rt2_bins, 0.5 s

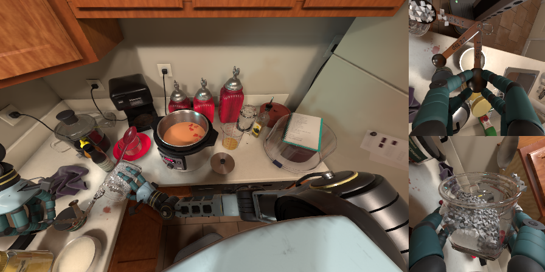R 469 171 118, 77 64 8, 17 -31 93, 104, tips 18 -59 132, 19 61 131, -19 58 132, -19 -57 131. L 372 352 243, -41 7 -91, -90 14 42, 13, tips 19 14 131, 19 -15 131, -19 -16 131, -19 15 131. Base. Head -25 49. Camera 126 -29 678, 59 -28 -76, -42 -91 0

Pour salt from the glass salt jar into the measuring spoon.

0 128 128 128 128 128 128 51 128 128 128 128 128 128 128 128 128 128 128 128 128 128 128 128 128 128 255 128 128 128 128 128 128 128 128 128 128 128 128 128 128 128 128 128
